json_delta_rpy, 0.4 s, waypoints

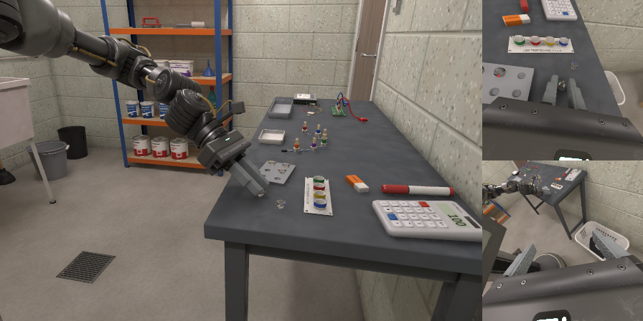R 512 -28 314, -18 81 -56, 98 15 -10, 110. L 284 636 22, 71 37 -60, 46 -89 0, 20. Camera 720 305 298, -77 51 -38, 55 84 1

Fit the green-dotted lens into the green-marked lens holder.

{"right": {"position": {"x": 0.0, "y": -0.1, "z": 0.1}}, "left": {"position": {"x": 0.0, "y": 0.9, "z": 10.3}, "rotation": {"roll": 0.0, "pitch": -0.1, "yaw": 0.0}, "grip": 0.16}}
